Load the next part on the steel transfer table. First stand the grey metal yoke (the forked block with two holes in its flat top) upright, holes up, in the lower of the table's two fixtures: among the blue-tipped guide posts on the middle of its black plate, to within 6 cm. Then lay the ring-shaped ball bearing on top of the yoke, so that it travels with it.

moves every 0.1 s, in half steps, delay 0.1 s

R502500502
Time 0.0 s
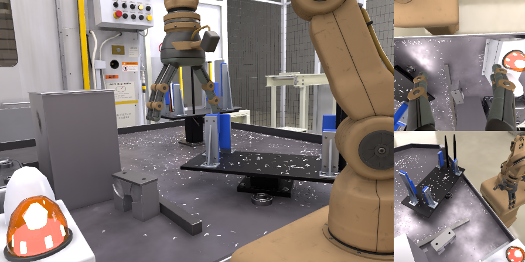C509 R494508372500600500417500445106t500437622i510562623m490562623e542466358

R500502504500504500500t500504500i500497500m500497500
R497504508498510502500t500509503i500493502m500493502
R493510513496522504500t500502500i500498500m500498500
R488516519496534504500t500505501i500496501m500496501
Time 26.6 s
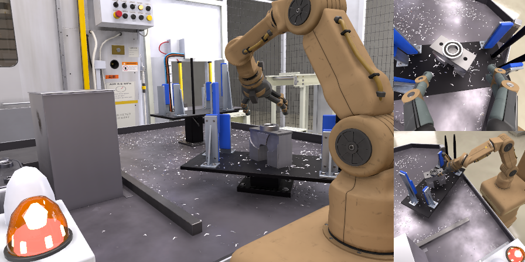C509 R548518455542569559586490451095t500445622i510554623m490554623e549469375

hold
R502502500
hold
hold
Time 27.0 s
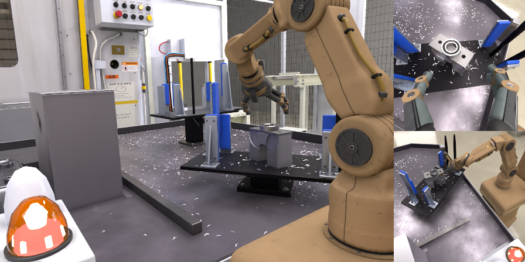C509 R548518454542570559586490450095t500445622i510554623m490554623e549469374

hold
hold
hold
hold
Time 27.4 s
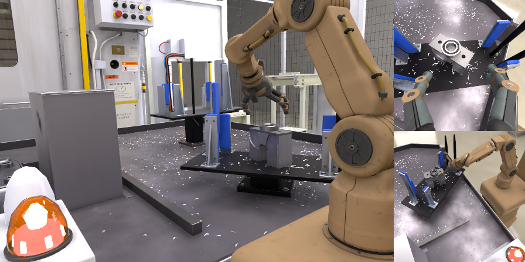C509 R548518454542570558586490450095t500445622i510554623m490554623e549469374

hold
hold
hold
hold
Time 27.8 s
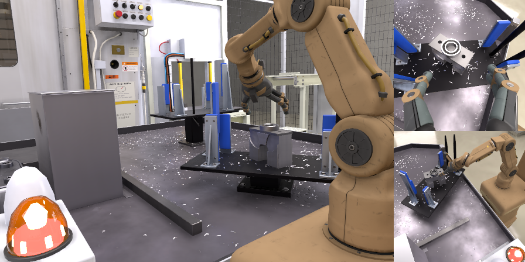C509 R548518454542570558586490450095t500445622i510554623m490554623e549469374

done
